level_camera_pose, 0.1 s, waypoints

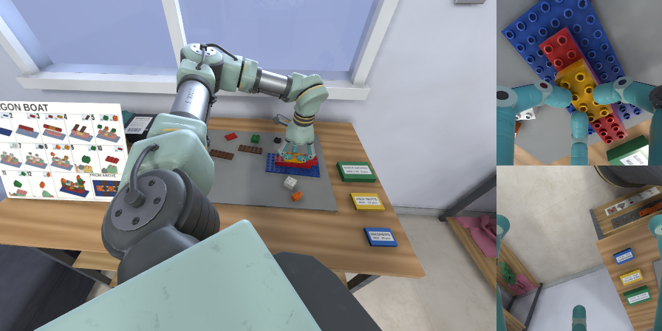R 423 228 -9, 0 100 0, -51 0 86, 142, tips 0 -82 147, 71 41 147, -71 41 147. L 159 485 506, -1 100 2, 17 -1 99, 22, tips 0 23 133, 14 -9 133, -15 -8 132. Base. Head 59 46. Camera 542, 0 72 69, 100 0 0
R606557248500600500449500586142t500500500i500500500m500500500 L540621377499600502517499599022t500500500i500500500m500500500 B500500500 E500500

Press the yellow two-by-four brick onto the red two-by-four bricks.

L540623376499600501516499599008t500493496i493505495m506503496 E499500
